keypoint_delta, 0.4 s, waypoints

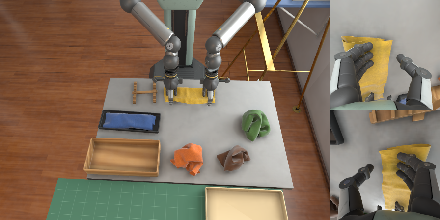R -4 1065 765, -1 98 -20, 5 20 98, 52, tips 0 -35 145, 23 34 146, 0 34 147, -23 34 147. L 195 1064 753, 0 98 -22, -5 -22 -97, 52, tips 0 36 145, 23 -34 147, 0 -34 147, -23 -34 146. Base. Camera 1870, -3 84 54, 100 4 0

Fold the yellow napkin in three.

R500501510500499495501501503t500500500i500502500m500500500r500501499 L501502510500499495500502504t500500500i500500500m500500500r500500500 B500500500
